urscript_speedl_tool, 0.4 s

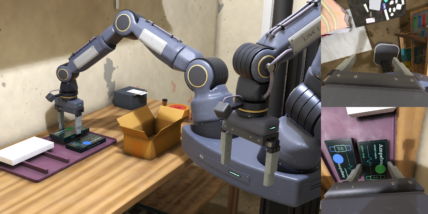R -336 646 1689, 0 100 0, -83 0 56, 77. L 187 415 877, 0 100 0, -59 0 81, 110. Base. Camera 691, 1 31 95, 100 -2 0

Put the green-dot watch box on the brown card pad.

speedl(in_tool([-0.004, -0.016, -0.219, 0.00, 0.00, 0.00]), a=5) # right
rq_move(91) # right
speedl(in_tool([-0.001, -0.001, 0.000, 0.00, 0.00, 0.00]), a=5) # left
rq_move(0) # left
set_base([0.000, 0.000, 0.000])
